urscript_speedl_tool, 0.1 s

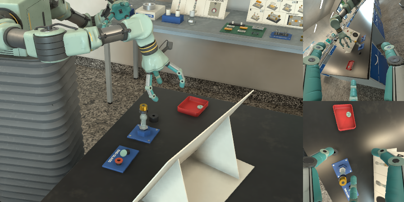R 51 618 1176, 36 93 6, 31 -6 -95, 103, tips 0 -62 147, 50 29 146, -50 29 147. L -122 520 1591, 14 19 -97, -96 27 -9, 142, tips 0 82 147, 71 -41 147, -71 -41 147. Base. Camera 785, 0 50 87, 100 0 0

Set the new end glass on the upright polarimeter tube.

speedl(in_tool([-0.140, 0.113, -0.054, 0.23, -0.06, 0.68]), a=5) # right
rq_move(104) # right
set_thumb([0.000, 0.026, -0.001]) # right
set_index([-0.028, -0.016, 0.000]) # right
set_middle([0.024, -0.014, 0.000]) # right
speedl(in_tool([0.000, 0.000, 0.000, 0.00, 0.00, 0.00]), a=5) # left
rq_move(0) # left
set_thumb([0.000, 0.000, 0.000]) # left
set_index([0.000, 0.000, 0.000]) # left
set_middle([0.000, 0.000, 0.000]) # left
set_base([0.000, 0.000, 0.00])
